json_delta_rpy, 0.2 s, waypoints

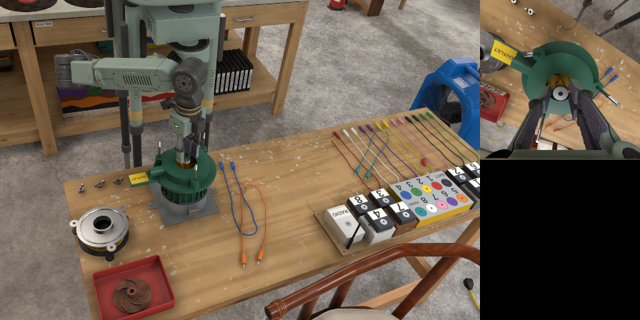R 554 -114 188, 0 0 -100, -48 88 0, 32. Base. Camera 1357 -430 998, -62 38 -69, 41 90 13

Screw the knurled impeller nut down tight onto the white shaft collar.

{"arm": {"rotation": {"roll": -0.1, "pitch": 0.0, "yaw": 2.2}, "grip": 0.13}, "base": {"forward": 0.1, "left": 0.0, "turn_left": 0.0}}
